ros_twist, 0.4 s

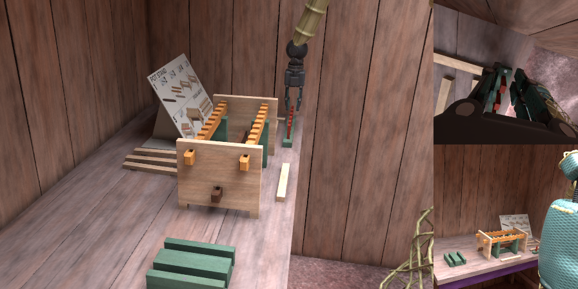R 557 -636 73, -1 0 -100, -100 7 1, 30. Base. Camera 610 1066 621, 14 -91 -40, -99 -16 0

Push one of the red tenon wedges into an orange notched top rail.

twist: {linear: {x: 0.000, y: -0.001, z: -0.002}, angular: {x: 0.00, y: 0.00, z: 0.00}}
gripper: {position: 0.000}
cmd_vel: {linear: {x: 0.000, y: 0.000}, angular: {z: 0.000}}
